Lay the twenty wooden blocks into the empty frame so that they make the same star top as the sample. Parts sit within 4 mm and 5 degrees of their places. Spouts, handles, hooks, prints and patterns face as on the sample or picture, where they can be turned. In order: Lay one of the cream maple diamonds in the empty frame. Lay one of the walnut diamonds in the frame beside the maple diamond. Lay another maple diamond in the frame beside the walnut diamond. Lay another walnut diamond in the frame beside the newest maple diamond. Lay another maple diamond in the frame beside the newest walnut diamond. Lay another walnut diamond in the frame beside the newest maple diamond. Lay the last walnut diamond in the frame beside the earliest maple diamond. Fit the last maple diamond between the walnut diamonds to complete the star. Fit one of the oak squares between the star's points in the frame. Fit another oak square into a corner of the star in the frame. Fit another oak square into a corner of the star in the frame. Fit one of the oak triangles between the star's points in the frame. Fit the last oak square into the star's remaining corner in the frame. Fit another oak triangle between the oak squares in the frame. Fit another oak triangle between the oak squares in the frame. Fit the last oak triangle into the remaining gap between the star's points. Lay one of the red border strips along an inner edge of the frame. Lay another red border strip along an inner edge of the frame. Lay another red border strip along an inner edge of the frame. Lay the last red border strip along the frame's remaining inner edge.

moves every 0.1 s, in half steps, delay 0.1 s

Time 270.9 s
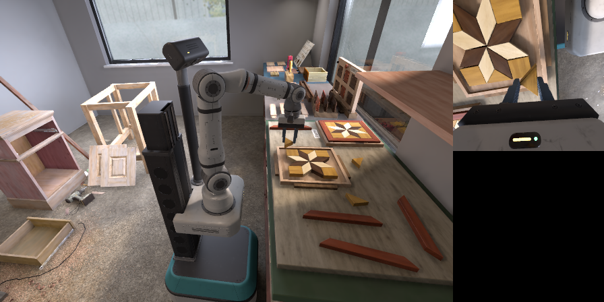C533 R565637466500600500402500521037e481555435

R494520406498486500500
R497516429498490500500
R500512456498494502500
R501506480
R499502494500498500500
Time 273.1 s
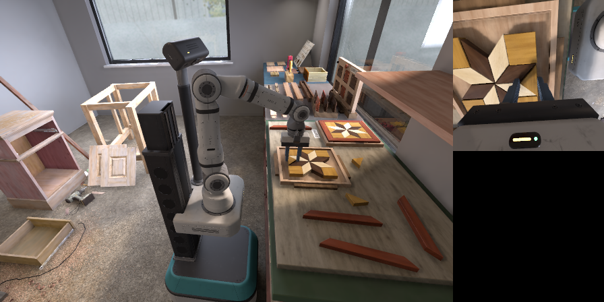C533 R564648447499600499401500513037e479555435

R500500500
hold
hold
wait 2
R500488500
R500478498500498500509
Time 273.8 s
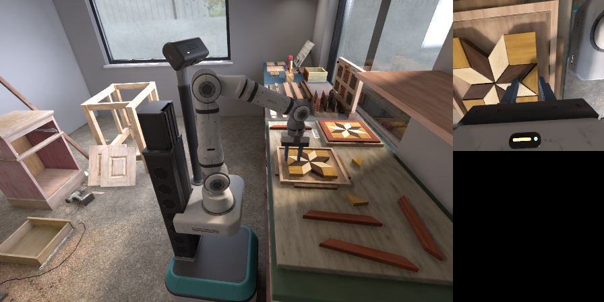C533 R564647447499600499401500513043e479555435

R508476487500494500500
R518484474500488500500
R532486454500480500500
R542484439500472500500
R550482428500466500500
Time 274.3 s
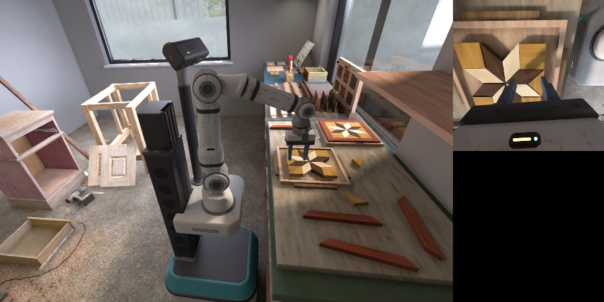C533 R569642441500600500400500502052e480555435

R552484424498464500500
R553486420498462500500
R553490418498462500500
R555494418500462500500
R555498420500462498500
